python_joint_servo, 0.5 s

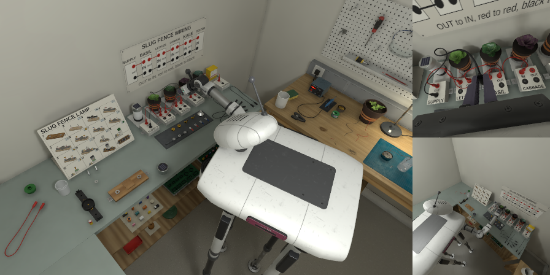R joints 98 93 -75 86 -91 60 4, 710 -500 1056, 68 -18 -71, -25 -97 0, 10. Torso joints 616. Base. Camera 51 642 2166, 24 -61 -76, -88 -46 9
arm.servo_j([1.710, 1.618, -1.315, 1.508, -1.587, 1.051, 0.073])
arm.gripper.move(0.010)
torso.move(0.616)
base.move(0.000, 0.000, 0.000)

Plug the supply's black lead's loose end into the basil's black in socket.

arm.servo_j([1.806, 1.366, -1.432, 1.604, -1.842, 0.716, 0.094])
arm.gripper.move(0.000)
